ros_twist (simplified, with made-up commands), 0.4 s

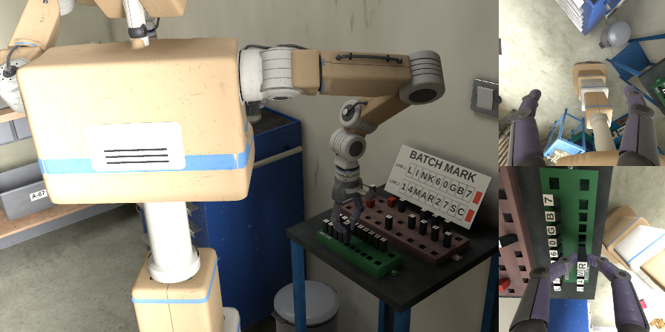R 152 -429 81, 0 0 -100, -64 77 0, 8, tips 0 -12 145, 0 12 146. L 397 99 388, 0 0 -100, 0 -100 0, 126, tips 0 75 146, 0 -74 147. Base. Camera -1059 -342 859, 89 11 -44, 9 -99 -8

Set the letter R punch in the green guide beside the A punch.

right_twist: {linear: {x: 0.000, y: -0.003, z: -0.064}, angular: {x: 0.00, y: 0.00, z: 0.00}}
right_gripper: {position: 0.000}
right_thumb: {thumb_x: 0.000, thumb_y: 0.000, thumb_z: 0.000}
right_index: {index_x: 0.000, index_y: 0.000, index_z: 0.000}
left_twist: {linear: {x: 0.000, y: 0.000, z: 0.000}, angular: {x: 0.00, y: 0.00, z: 0.00}}
left_gripper: {position: 0.126}
left_thumb: {thumb_x: 0.000, thumb_y: 0.000, thumb_z: 0.000}
left_index: {index_x: 0.000, index_y: 0.000, index_z: 0.000}
cmd_vel: {linear: {x: 0.000, y: 0.000}, angular: {z: 0.000}}
